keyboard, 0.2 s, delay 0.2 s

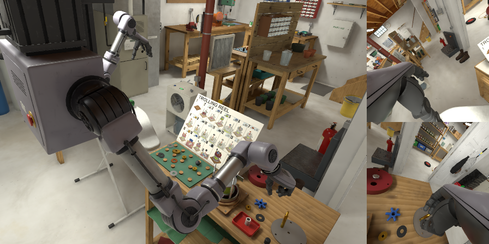R 390 656 639, -1 100 1, 99 1 12, 20, tips 15 29 124, 22 64 125, 5 65 125, -11 40 66, -27 38 60. L -208 390 1368, 0 100 0, -73 0 -68, 96, tips 15 12 123, 26 -105 124, 5 -106 125, -16 -106 122, -40 -102 103. Base. Camera 805, 4 51 86, 100 -7 0

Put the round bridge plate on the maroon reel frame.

R> d12 f15 s7 e2
